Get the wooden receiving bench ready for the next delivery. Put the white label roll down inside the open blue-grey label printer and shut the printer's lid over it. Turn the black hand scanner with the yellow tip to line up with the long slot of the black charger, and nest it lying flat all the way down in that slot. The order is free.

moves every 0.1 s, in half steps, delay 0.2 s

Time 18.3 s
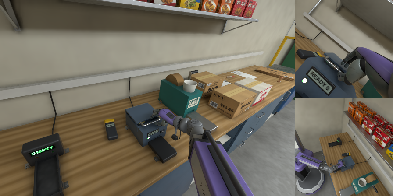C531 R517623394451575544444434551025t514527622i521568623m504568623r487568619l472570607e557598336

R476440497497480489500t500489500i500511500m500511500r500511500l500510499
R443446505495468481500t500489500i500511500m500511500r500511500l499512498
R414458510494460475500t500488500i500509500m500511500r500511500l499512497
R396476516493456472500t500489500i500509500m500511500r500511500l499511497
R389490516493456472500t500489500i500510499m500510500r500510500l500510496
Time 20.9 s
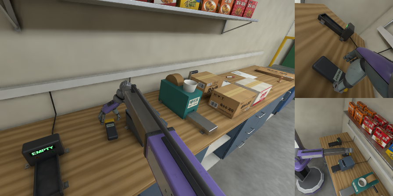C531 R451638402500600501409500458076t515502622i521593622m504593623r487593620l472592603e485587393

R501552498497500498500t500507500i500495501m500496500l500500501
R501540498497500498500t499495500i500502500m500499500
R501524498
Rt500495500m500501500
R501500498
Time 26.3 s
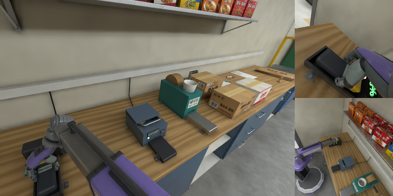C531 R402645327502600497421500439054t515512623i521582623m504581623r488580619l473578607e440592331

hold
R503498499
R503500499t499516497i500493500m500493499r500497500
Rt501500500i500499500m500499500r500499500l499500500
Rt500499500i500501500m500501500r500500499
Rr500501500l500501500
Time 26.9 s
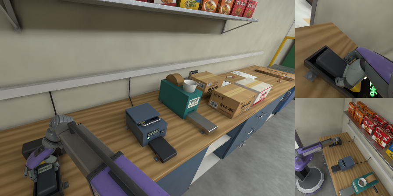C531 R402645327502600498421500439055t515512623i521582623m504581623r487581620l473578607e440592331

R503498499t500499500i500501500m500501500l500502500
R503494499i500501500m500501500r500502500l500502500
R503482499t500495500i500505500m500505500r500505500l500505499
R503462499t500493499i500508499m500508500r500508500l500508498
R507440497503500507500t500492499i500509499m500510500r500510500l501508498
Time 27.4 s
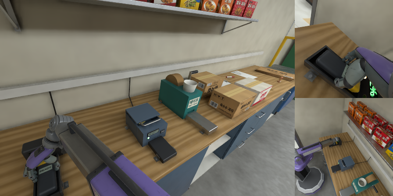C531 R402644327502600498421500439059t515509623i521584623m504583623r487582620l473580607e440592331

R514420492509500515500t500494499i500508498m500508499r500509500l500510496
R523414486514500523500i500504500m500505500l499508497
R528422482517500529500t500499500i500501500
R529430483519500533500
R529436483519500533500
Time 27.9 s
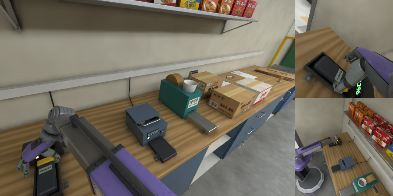C531 R404629326493600503421497439080t515500622i521595621m504594623r487594620l473593603e446580327

R528440482519500530500
R525446482518500528500
R523454486516500524500
R518462490513500520500
R513476494508500514500
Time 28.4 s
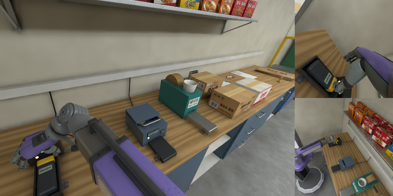C531 R410613322467592520423486438080t515500622i521595622m504595623r487595620l472595602e464571315

R507488497
hold
hold
hold
hold
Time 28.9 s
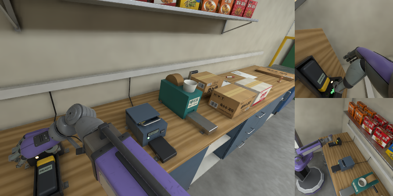C531 R412607320458587525425482437080t515500622i521595622m504595623r487595620l472595602e470569311

hold
hold
R503500502
hold
hold
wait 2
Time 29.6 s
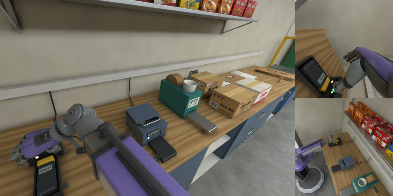C531 R412607321458587525425482437080t515500622i521595622m504595623r487595620l472595602e470569311

hold
hold
hold
hold
hold
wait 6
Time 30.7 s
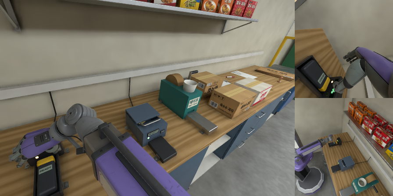C531 R412607321458587525425482437080t515500622i521595622m504595623r487595620l472595602e470569311

hold
hold
hold
hold
hold
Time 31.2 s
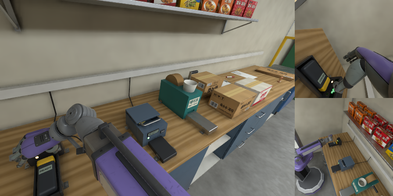C531 R412607321458587525425482437080t515500622i521595622m504595623r487595620l472595602e470569311

done
